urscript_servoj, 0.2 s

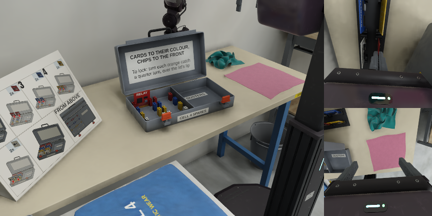R joints 119 41 -110 119 -79 19 165, 417 -154 328, 0 0 -100, 0 -100 0, 110. L joints 87 19 -125 67 -56 12 54, 553 162 77, -3 0 -100, -100 -5 3, 1. Torso joints 883. Base. Camera -532 871 638, 73 -44 -53, -52 -86 0
servoj([2.0835, 0.7201, -1.9270, 2.0708, -1.3824, 0.3266, 2.8846]) # right
rq_move(0) # right
servoj([1.5168, 0.3332, -2.1746, 1.1611, -0.9844, 0.2068, 0.9477]) # left
rq_move(253) # left
set_torso([0.883])
set_base([0.000, 0.000, 0.0000])

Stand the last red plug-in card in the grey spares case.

servoj([2.0838, 0.7206, -1.9268, 2.0719, -1.3823, 0.3264, 2.8852]) # right
servoj([1.5333, 0.3423, -2.1674, 1.1799, -1.0008, 0.2112, 0.9488]) # left
set_base([0.000, 0.000, 0.0001])
